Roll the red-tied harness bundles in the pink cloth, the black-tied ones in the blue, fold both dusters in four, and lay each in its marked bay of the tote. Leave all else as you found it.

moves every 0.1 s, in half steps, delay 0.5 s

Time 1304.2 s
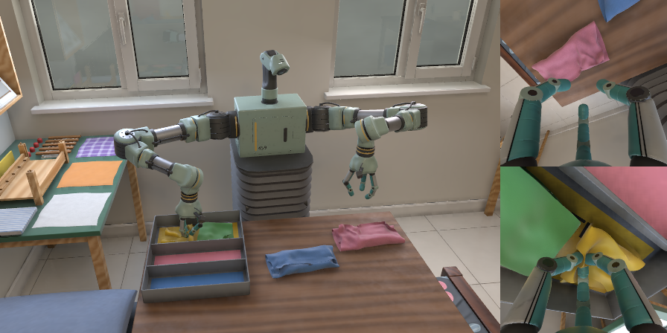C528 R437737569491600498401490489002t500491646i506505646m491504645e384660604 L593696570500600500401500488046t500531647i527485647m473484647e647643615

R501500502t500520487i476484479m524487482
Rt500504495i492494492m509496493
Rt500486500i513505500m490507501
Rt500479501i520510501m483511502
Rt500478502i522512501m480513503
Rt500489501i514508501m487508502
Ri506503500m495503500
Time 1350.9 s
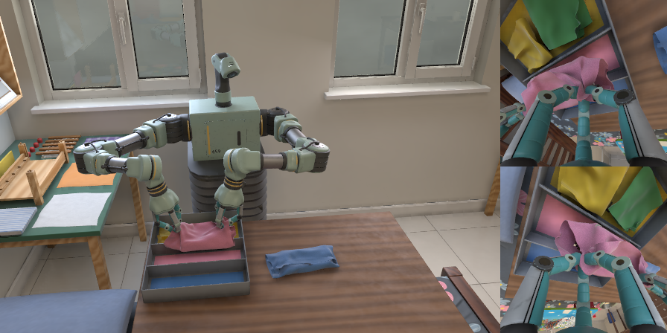C528 R433706534525597503597475508003t500489644i508504642m492504643e361658572 L472705537475597497597525508003t500511644i507496643m492496643e549659569

hold
hold
hold
hold
hold
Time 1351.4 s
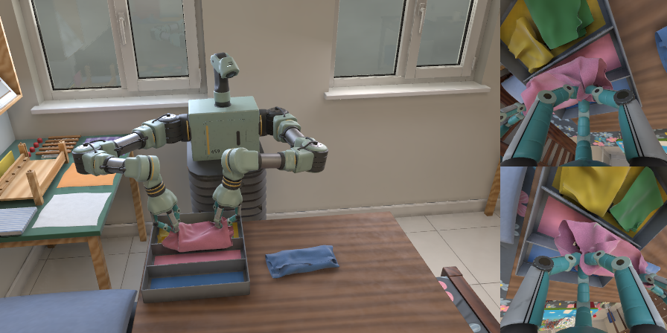C528 R433706534525597503597475508003t500489644i508504642m492504643e361658572 L472705537475597497597525508003t500511644i507496643m492496643e549659569

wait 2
R503502501 L501502502
R502508499 L501508502
R501518494 L500518500
R500524493 L500524500
R500530493 L500530500
R501532497 L501532502
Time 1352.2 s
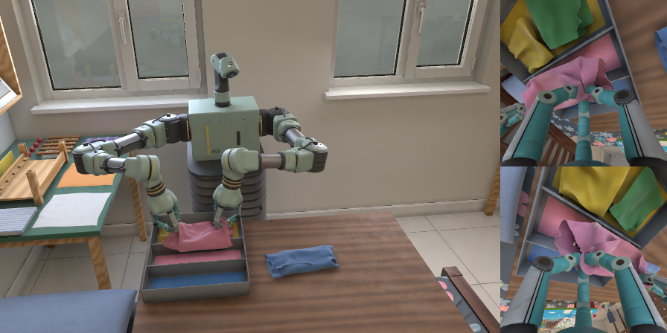C528 R433706534525597503596475508003t500489644i508504642m492504643e361658572 L472705537475597497597525508003t500511644i507496643m492496643e549659569

R502534499 L501534502
R501532502 L501534502
R502534503 L501534502
R502534503 L502534503
R501534502 L502534503
